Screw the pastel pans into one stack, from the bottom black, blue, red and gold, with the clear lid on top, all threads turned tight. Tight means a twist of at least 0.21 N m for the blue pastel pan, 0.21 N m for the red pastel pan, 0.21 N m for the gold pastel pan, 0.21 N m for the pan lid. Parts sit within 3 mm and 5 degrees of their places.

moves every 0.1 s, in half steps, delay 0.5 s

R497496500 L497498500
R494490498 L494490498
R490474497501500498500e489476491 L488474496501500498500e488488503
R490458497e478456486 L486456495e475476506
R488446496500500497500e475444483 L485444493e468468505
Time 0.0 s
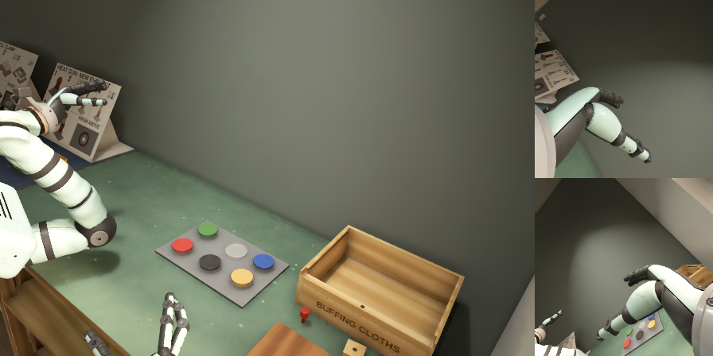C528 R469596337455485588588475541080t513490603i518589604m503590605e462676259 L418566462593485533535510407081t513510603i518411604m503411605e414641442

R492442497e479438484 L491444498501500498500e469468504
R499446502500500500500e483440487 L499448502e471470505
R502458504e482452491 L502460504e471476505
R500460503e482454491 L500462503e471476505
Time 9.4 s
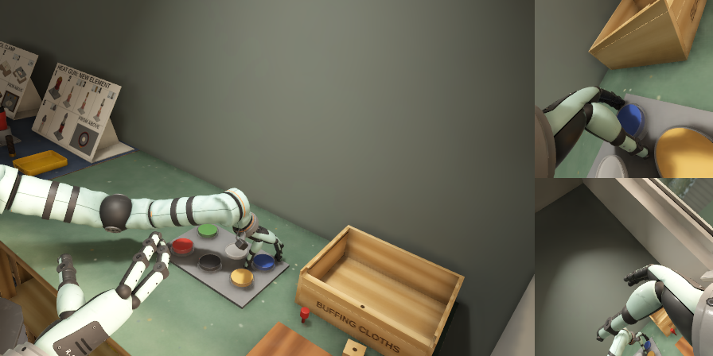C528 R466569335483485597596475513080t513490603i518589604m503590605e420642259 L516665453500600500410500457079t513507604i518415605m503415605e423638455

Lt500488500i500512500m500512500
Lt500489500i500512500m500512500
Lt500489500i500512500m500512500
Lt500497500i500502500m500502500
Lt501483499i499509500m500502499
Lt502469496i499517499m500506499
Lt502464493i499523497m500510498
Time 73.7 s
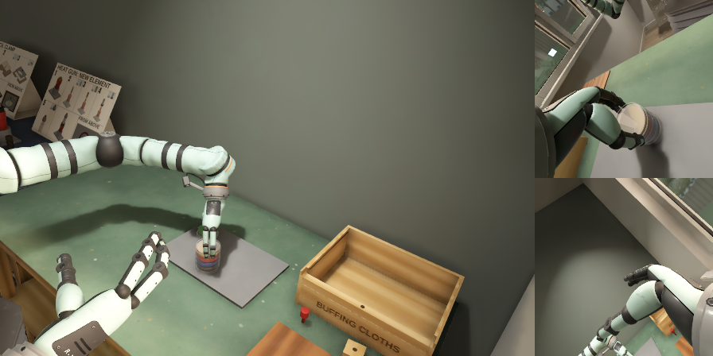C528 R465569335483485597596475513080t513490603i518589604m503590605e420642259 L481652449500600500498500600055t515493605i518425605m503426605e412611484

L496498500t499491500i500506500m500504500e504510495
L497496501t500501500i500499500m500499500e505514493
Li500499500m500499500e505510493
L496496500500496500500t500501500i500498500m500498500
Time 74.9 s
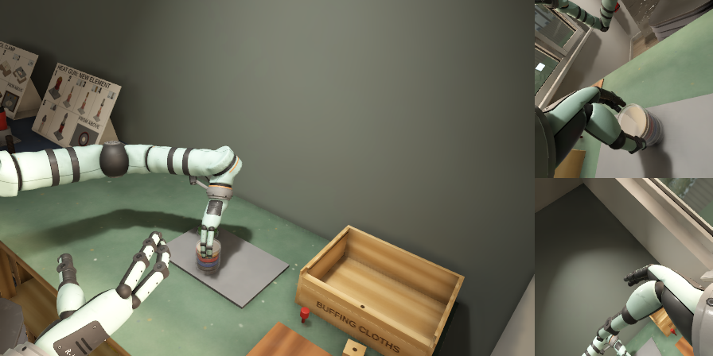C528 R466569335483485597596475513080t513490603i518589604m503590605e420642259 L481651448499600501500499600066t514499604i518419605m503421605e414614481

L496496499499396497500
L498496499499396497500
L498496499499394497500
L500496500501394498500
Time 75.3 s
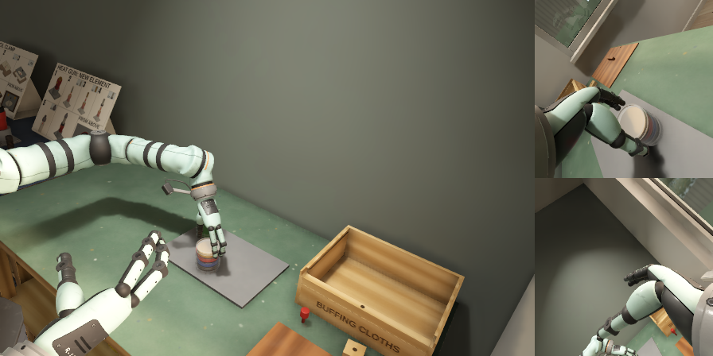C528 R465569336483485597596475513080t513490603i518589604m503590605e420642259 L480651449499600501432498574074t513504605i518418606m503418605e401613494

L501496498503394499500
L499496497503394499500e565464435
L498496499502394501500e563450423
L498496499502394501500
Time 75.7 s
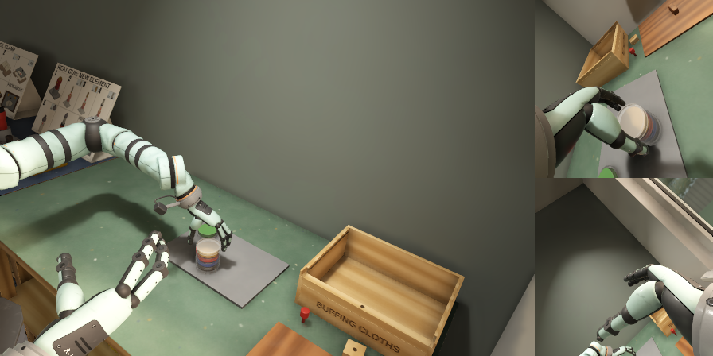C528 R465569336483485597596475513080t513490603i518589604m503590605e420642259 L480651448499600499400499502072t513503605i518419605m503418605e397605496

L498494499504398501500
L498496499504414501500e543460414
L498498499502434501500e529440411
L497494501502462501500
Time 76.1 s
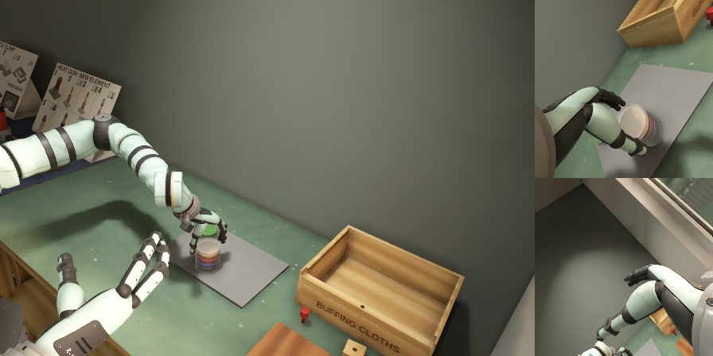C528 R466569336483485597596475513080t513490603i518589604m503590605e420642259 L480651448500600498429499429072t513503605i518419605m503418605e408598486

Le505486476
L497494503500498500500
L497498503
hold
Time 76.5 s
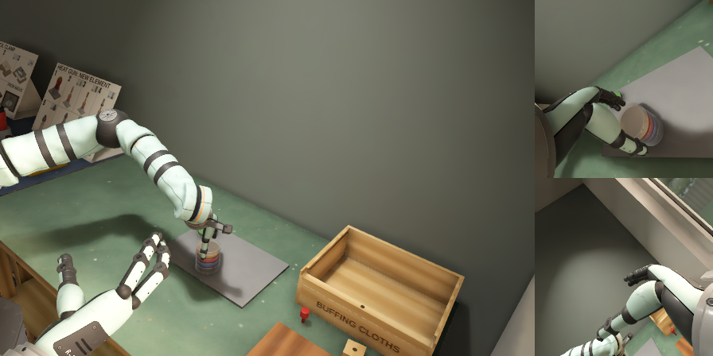C528 R466570336483485597596475513080t513490603i518589604m503590605e420642259 L480652448500600499492499400072t513503605i518419605m503418605e419588469

hold
Lt500495500i500506500m500505500
Lt500489500i500511500m500511500
Lt500489500i500512500m500512500
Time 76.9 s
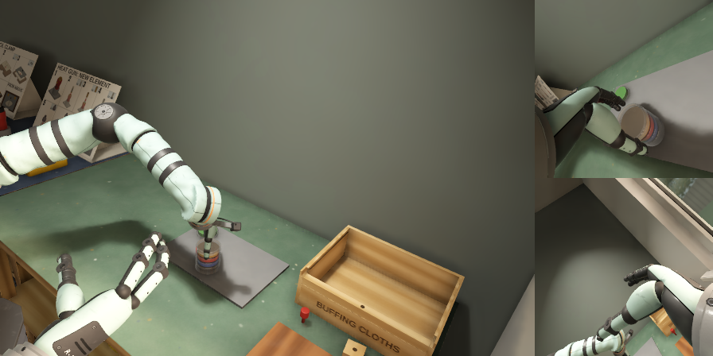C528 R465569336483485597596475513080t513490603i518589604m503590605e420642259 L481651448500600500504500400072t513503605i518419605m503418605e421582461

Lt500489500i500499500m500512500
Lt500494500i500504500m500500499
Lt501480499i500513500m501503499
Lt502468495i499522498m501508498
Lt502466494i499523497m500511498
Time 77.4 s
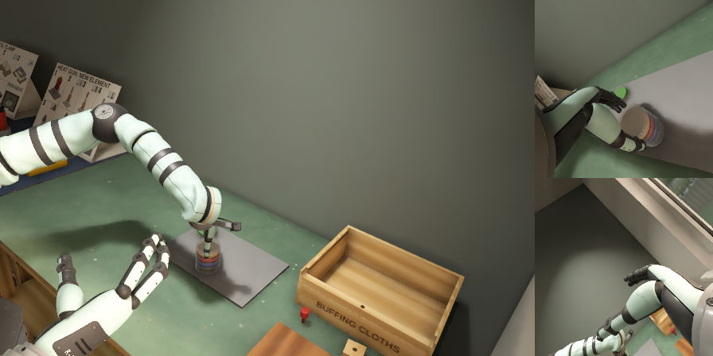C528 R466569335483485597596475513080t513490603i518589604m503590605e420642259 L481651448500600500504500400059t513497605i518426605m503426605e421582461

R500504511498500499500 L497498501t503465493i499525496m500513498
R507518526494498500500 L497502501
R515532544488496498500 L497506501500516500500
R525544559484496498500 L497508501500546500500t503465492
R530554569482496497500 L497508501500572500500
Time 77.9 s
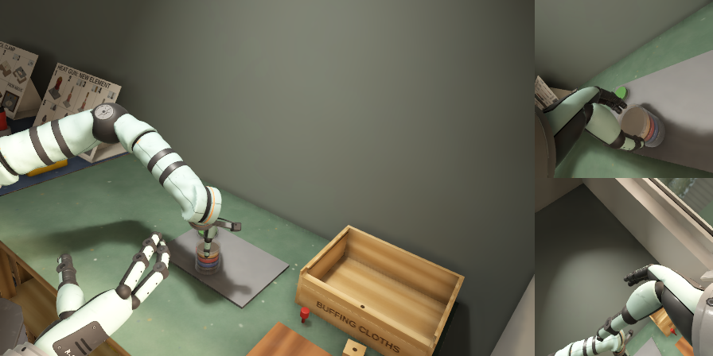C528 R466569335483485597596475513080t513490603i518589604m503590605e420642259 L481651448500600500504500400056t513495605i518427606m504427605e421582461

R531556571482496497500 L497508501499590502500
R531556571481496499500 L497508501497600501500
R532556570479496499500 L497508501498604499500
R532556570480496497500 L497508501498604499500
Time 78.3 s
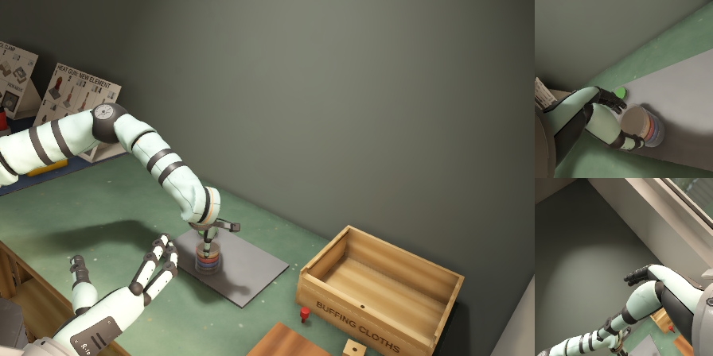C528 R468574341481489598595475516080t513490603i518589604m503590605e422642260 L481651448500600500499500400055t513494605i518427605m503428605e420582462

R532556570482496497500 L496508500499602502500e446536563
R532556568481496499500 L496508500499604502500e451532550
R530556567479496499500 L496510500497604501500e460530538
R530554569480496497500 L495510502497604501500e476532525
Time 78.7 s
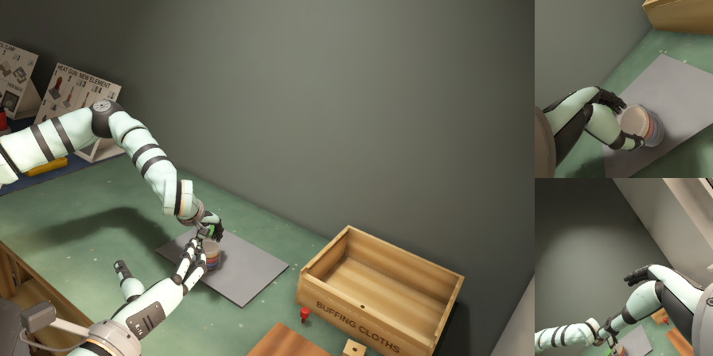C528 R474587356477503597594476523080t513490603i518589604m503590605e428640263 L481652448500600500439500421055t513494604i517427605m503428605e412586478

R532556570480496497500 L497510503499602502500
R532556570480496497500 L499510504497602501500t501466493
R531556571482498497500 L499512504497604501500
R531556571482498497500 L497512503498600499500
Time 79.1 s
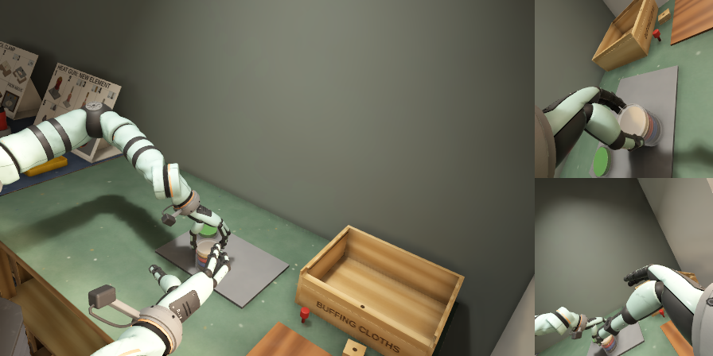C528 R481601371473517595593478530080t513490603i518589604m503590605e437638270 L481652448499600501401499487055t513494604i517426605m503428605e401593492

R529556571479496499500 L497512503499590502500
R525558571479496499500 L497512503501580503500
R521560570482496497500 L497512501500570500500
R514566565482498497500 L499512502500562500500e549532448
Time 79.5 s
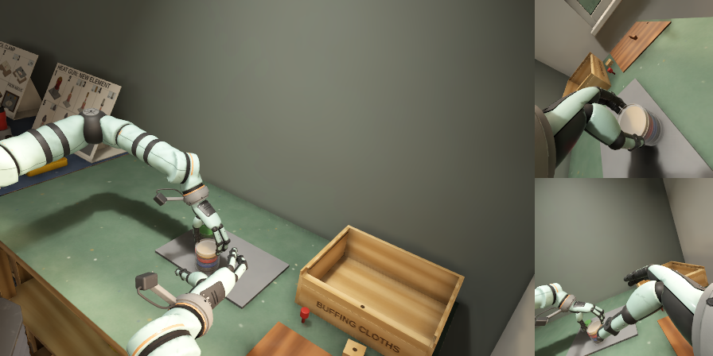C528 R488614386470531590591481537080t513490603i518589604m503590605e445638281 L481652448499600501420499561055t514494604i517427605m503428605e398600495

R504568563484498498500 L499512502502554501500t502465492e546534445
R494566555488498498500e503522555 L498512499502538501500e534526455
R488556544
R486544531
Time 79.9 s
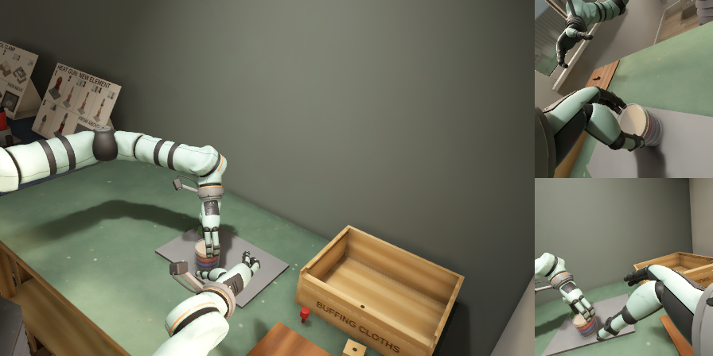C528 R494628402467544584589485543080t513490603i518589604m503590605e452637295 L480652448500600500477500597055t514494604i517427605m503428605e407609489

R490532522 L497512501501502503500
R493518514
L497512501502502501500
Lt499465493i500524497m501511499
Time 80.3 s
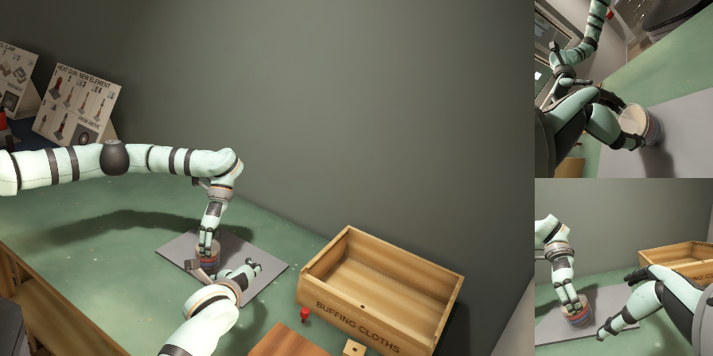C528 R495643415465553577588489547080t513490603i518589604m503590605e455639308 L481652448501600499515501599055t515494604i517427605m503428605e415613479

hold
R500498500
L497508501t498482498i500512499m501505499
L497502501t501500500i500501500m500501500
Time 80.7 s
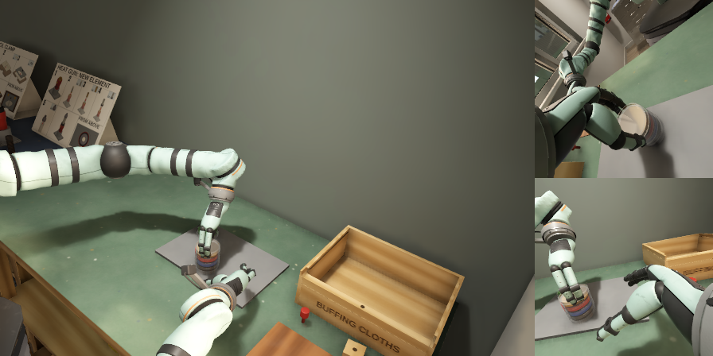C528 R493651421466554577588489547080t513490603i518589604m503590605e453644312 L481652448500600499517501599054t516495604i517427605m503429605e416614479

L497498501t500501500i500499500m500499500e505510493
Lt500501500i500499500m500499500e505512491
L496498500500498500500t499501500i500498500m500498500
L496494499500494500500t500502500i500498500m500497500
L496494499500482500500t499508500i500492500m500491500
L496494500500460500500t498507500m501492500
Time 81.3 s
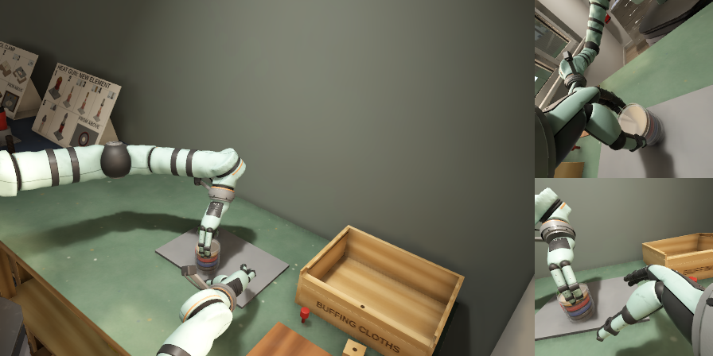C528 R493652421466554577588489547080t513490603i518589604m503590605e453644312 L481652448500600500517500599057t516496604i517426605m502428605e416613479

L496496500500434500500t497504500i501496500m501495500
L496498499500414500500t498500500i501501500
L498498499501402498500
L498496499501400498500t499499500
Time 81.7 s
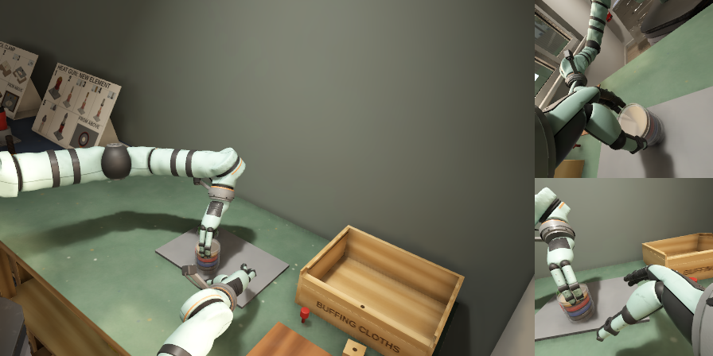C528 R493651421466554577588489547080t513490603i518589604m503590605e454644311 L481652448500600500513500599063t516499604i517423605m502425605e416615479

L496496499499400497500
L497496497499398497500
L497496497499398497500
L499496497499400497500
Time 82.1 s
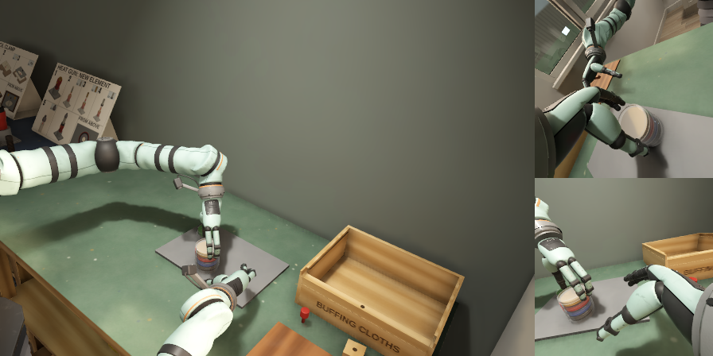C528 R493651421466554577588489547080t513490603i518589604m503590605e454644311 L481652448499600501460499592074t513504604i518418605m503418605e406615489

L499496497501400498500
L499496497501398498500
L501496498501398498500
L501496498502398501500
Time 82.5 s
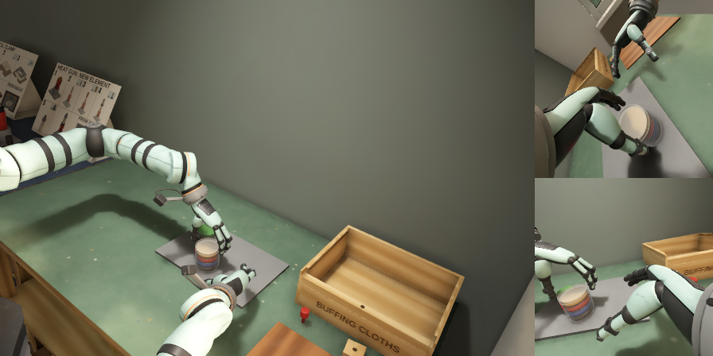C528 R493651421466554577588489547080t513490603i518589604m503590605e454644312 L480651448499600501407499537073t513503604i518419605m503418605e397609496

L499496497502400501500e563460428
L499498497504400501500
L498496499504408501500
L498494499504424501500
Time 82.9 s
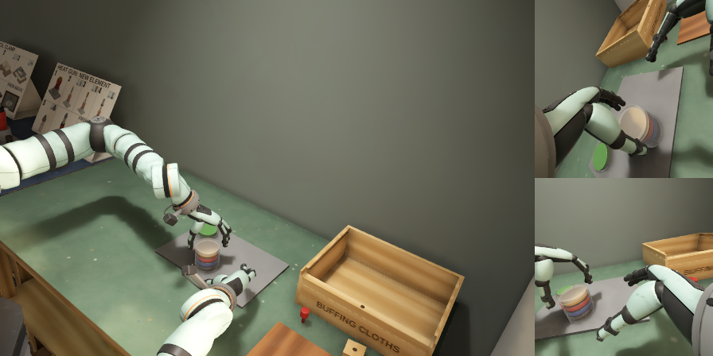C528 R493651421466554577588489547080t513490603i518589604m503590605e454644312 L480651448500600499408499462073t513503604i518419605m503418605e402603492

L498494499502450501500
L496494499502478501500
hold
hold
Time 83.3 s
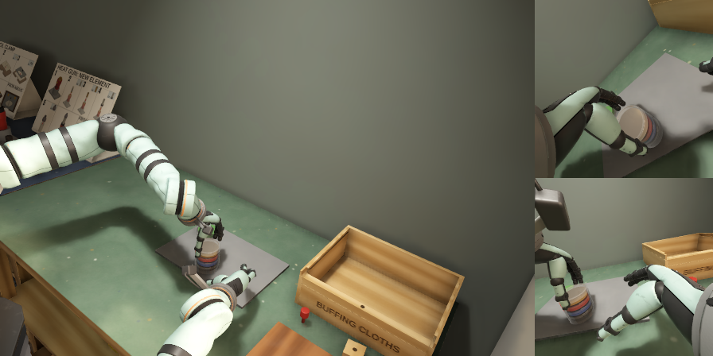C528 R493651421466554577588489547080t513490603i518589604m503590605e454644312 L481652448500600499460499408073t513503604i518419605m503418605e415595478

hold
R490504515t500505501i500495501m500495500 L498498499t500493500i500507500m500506500
R481510533 Lt500488500i500512500m500512500
R476514547m500496500 Lt500487500i500513500m500512500
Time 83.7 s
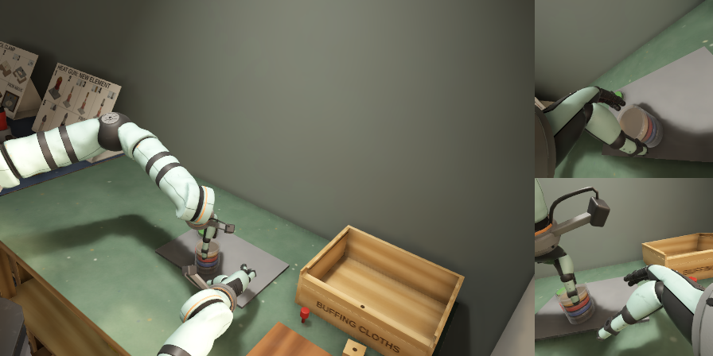C528 R493651421466554577588489547080t513490603i518589604m503590605e454644312 L481651448500600500490500401073t513503604i518419605m503418605e420590469

R474518552 Lt500488500i500500501m500512500
R472520552 Lt500487500i500507500m500502500
R472520552 Lt501474497i499516499m500505499
R473524550 Lt502464493i499524496m500510498
R475528548 Li499523497
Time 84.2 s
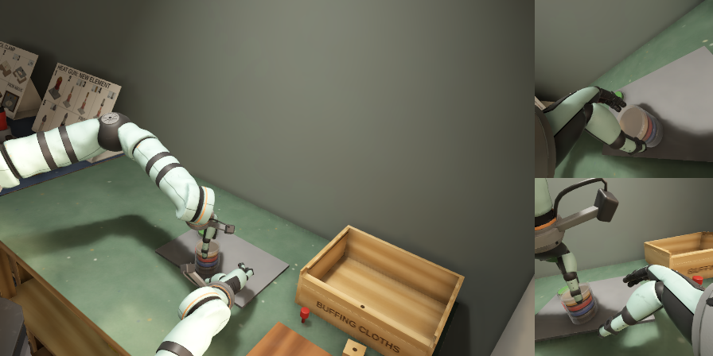C528 R492653424466554577588489547079t513493604i518585605m503586605e453645314 L481652448500600500490500401061t513497604i518425605m503424605e420590468

R479524539 L498500499t503464492i499524496m501513498
R483516528 L498504499
R489510519 L498506499
R492508516 L498506499
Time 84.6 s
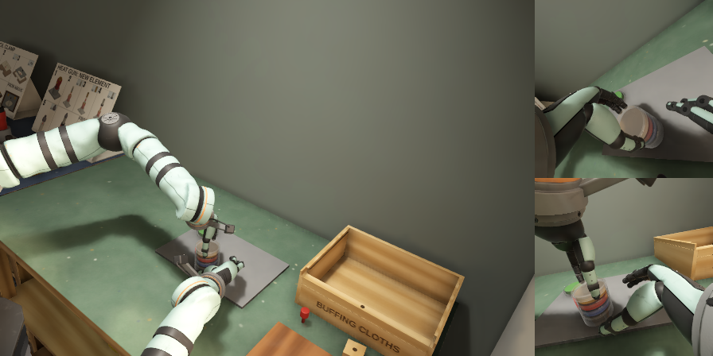C528 R486658436466554577588489547077t513495604i518584605m503585605e452648324 L481652448500600500490500401056t513495604i518427606m503426605e420590468

R493504512
R495500507
hold
hold
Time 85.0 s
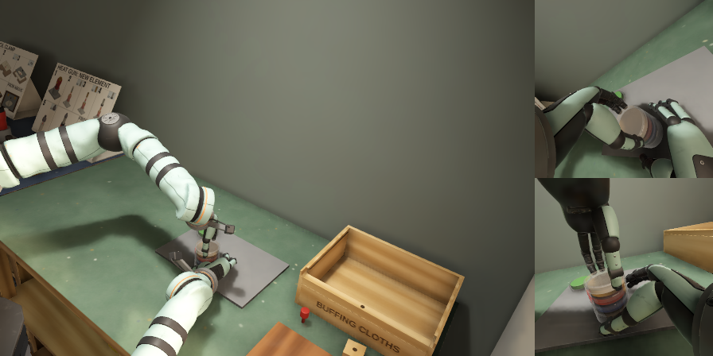C528 R482664445466554577588489547077t513495604i518584605m503585605e449650332 L481652448500600500490500401055t513494605i518428605m503427605e420590468

R498498499
hold
R498496499
hold
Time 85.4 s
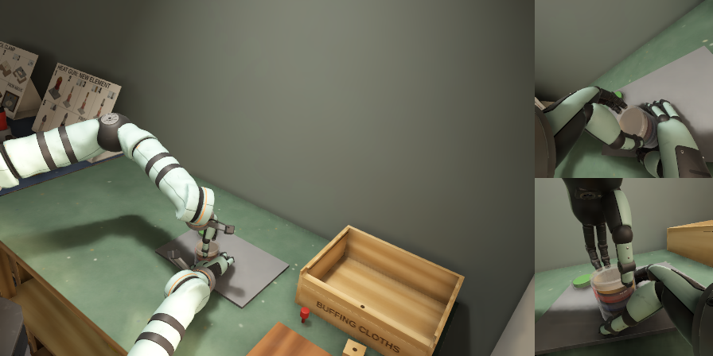C528 R481665448466554577588489547077t513495604i518584605m503585605e448651334 L481652448500600500490500401055t513494605i518428605m503427605e420590468

hold
R496496499
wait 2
Rt500506500i500494500m500494500
Rt500512500i500489500m500489500
Rt500512500i500488500m500488500
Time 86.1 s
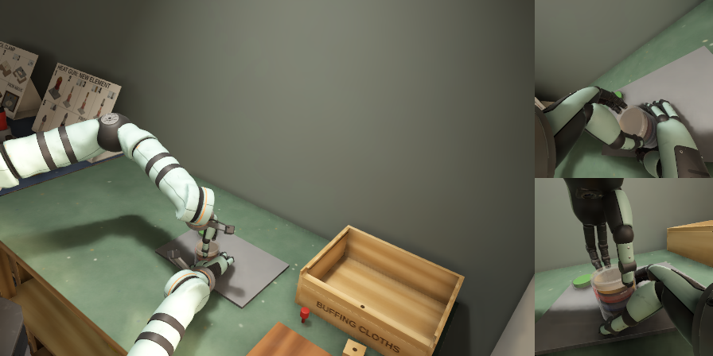C528 R481665448466554577588489547077t513495604i518584605m503585605e448651334 L481652448500600500490500401055t513494605i518428605m503427605e420590468

Rt500512500i500489500m500488500
Rt500502500i500499500m500498500
Rt500513500i500493500m500498500
Rt501525497i499486499m500495499
